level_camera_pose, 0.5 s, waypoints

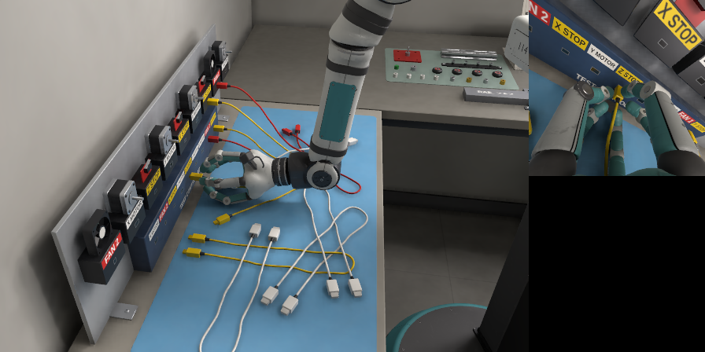R -127 642 875, -96 21 17, 23 30 93, 27, tips 0 -21 147, 22 -7 147, 13 18 147, -13 18 147, -21 -7 147. Camera 688, -1 59 81, 100 1 0
R468660469404521517523530593027t500500500i500500500m500500500r500500500l500500500

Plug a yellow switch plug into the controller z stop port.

R468660469404521517523530593008t500509500i491504500m494491500r505491500l509504500
